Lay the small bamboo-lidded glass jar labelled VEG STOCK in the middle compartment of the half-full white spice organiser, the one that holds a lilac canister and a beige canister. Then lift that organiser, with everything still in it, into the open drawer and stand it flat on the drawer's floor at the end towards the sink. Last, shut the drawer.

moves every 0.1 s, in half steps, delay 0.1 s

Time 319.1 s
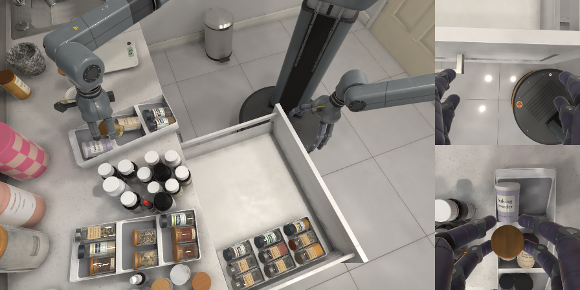C565 R407680348479597489454500589031t522475676i522525675m478530677r478470677e477617445 L592731375468594489465500594151t522588676i522412676m478412676r478588676e702613362

Rm500489497r500511497
R500500500500500500500r500512497
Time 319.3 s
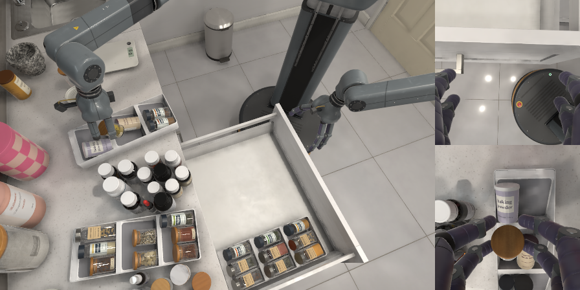C565 R406680348478597489454500589031t522475676i522525675m478530677r478470677e477617446 L592731375468594489465500594151t522588676i522412676m478412676r478588676e702613362

Rm500488496r500512496
Rm500487496r500513496
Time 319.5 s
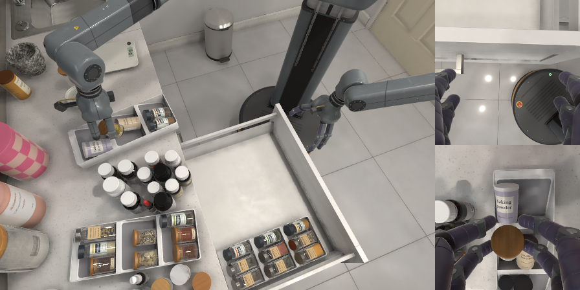C565 R406680348478597489454500589031t522475676i522526675m478529677r478470677e477617446 L592731375468594489465500594151t522588676i522412676m478412676r478588676e702613362

R499504502
R499522502m500486496r500514495
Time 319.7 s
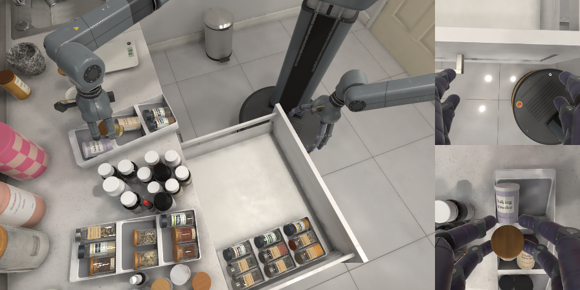C565 R406680348478597489454500589031t522475676i522526675m478529677r478471677e477617446 L592731375468594489465500594151t522588676i522412676m478412676r478588676e702613362

R501540503m500485495r500515495
R502546501
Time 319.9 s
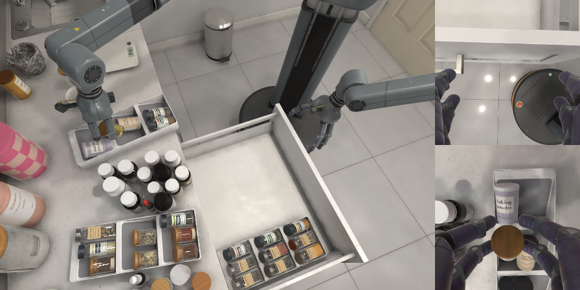C565 R406682348478597489454500589031t522475676i522526675m478529677r478471677e477617446 L592731375468594489465500594151t522588676i522412676m478412676r478588676e702613362

R500540500m500484495r500516495
R501534503m500484495r500517495
